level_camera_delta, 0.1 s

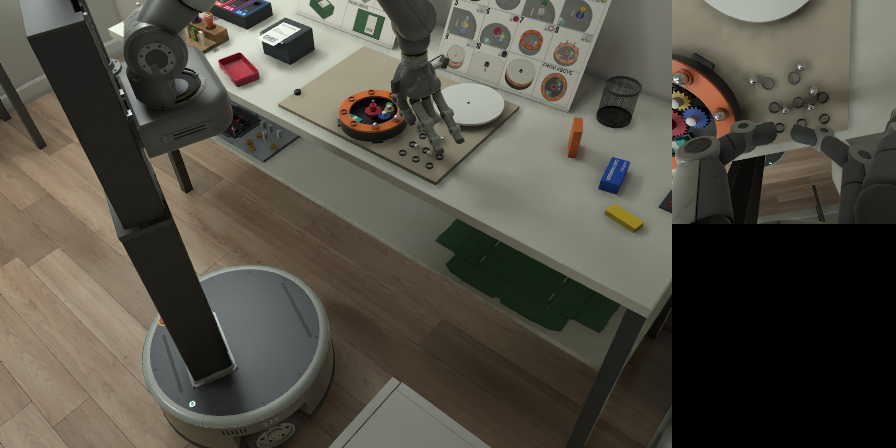R 117 927 1206, 3 100 -4, 54 -5 -84, 15, tips 0 -20 158, 30 125 157, 0 18 160, -30 124 157. Base. Camera 1847, -7 72 69, 100 9 0

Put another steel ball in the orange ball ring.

R534521485499486499502t500499500i500499501m500501500r500500500
